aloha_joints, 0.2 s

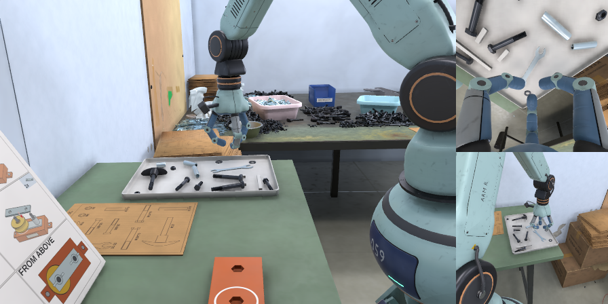R joints 53 25 108 13 42 21, 263 -376 65, 0 1 -100, 12 -99 0, 26, tips 0 -21 133, 18 10 133, -18 10 133. Torso joints 206. Base. Camera 416 561 351, -14 -94 -30, -99 16 -3
[0.927, 0.432, 1.879, 0.221, 0.738, 0.368, 0.18, 0.000, -0.021, 0.133, 0.018, 0.010, 0.133, -0.018, 0.010, 0.133, 0.206, 0.000, 0.000, 0.000]

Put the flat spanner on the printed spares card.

[0.922, 0.475, 1.891, 0.236, 0.682, 0.355, 0.18, 0.000, -0.021, 0.133, 0.018, 0.010, 0.133, -0.018, 0.010, 0.133, 0.206, 0.000, 0.000, 0.000]
